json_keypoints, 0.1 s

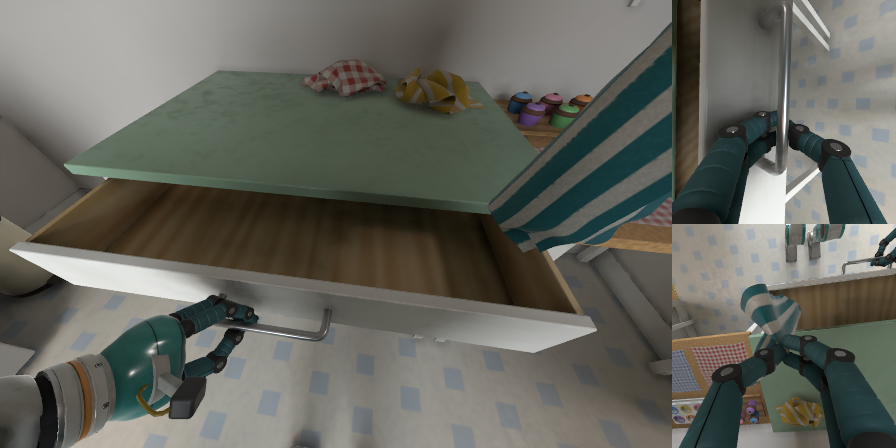R 389 -180 1084, 0 -2 -100, 6 100 -2, 0, tips 0 -6 144, 12 6 144, -12 5 146. L 271 160 709, 63 -35 -69, -73 1 -68, 0, tips 0 3 144, 12 -4 146, -12 -2 144. Base. Head 9 49. Camera 186 12 1042, 65 10 -75, 15 -99 0
{"right": {"points": [388.8, -177.6, 1204.0, 388.5, -190.0, 1084.2, 389.8, -170.1, 1083.8], "thumb": [0.0, -6.4, 144.1], "index": [11.5, 5.5, 144.5], "middle": [-11.5, 5.4, 145.9]}, "left": {"points": [194.5, 201.3, 792.1, 263.4, 159.9, 702.4, 278.1, 159.8, 715.9], "thumb": [0.0, 2.6, 144.2], "index": [11.5, -4.2, 146.4], "middle": [-11.5, -2.2, 144.2]}, "base": [0.0, 0.0, 0.000], "head": [0.149, 0.848]}

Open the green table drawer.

{"right": {"points": [388.3, -177.6, 1204.3, 388.1, -190.1, 1084.5, 389.3, -170.1, 1084.1], "thumb": [0.0, 11.8, 133.6], "index": [11.5, -5.8, 139.1], "middle": [-11.5, -10.5, 137.8]}, "left": {"points": [168.5, 201.7, 794.1, 237.0, 160.0, 704.4, 251.7, 159.8, 717.9], "thumb": [0.0, -15.9, 133.4], "index": [11.5, 13.5, 136.7], "middle": [-11.5, 8.5, 138.9]}, "base": [0.2, -0.1, 0.000]}
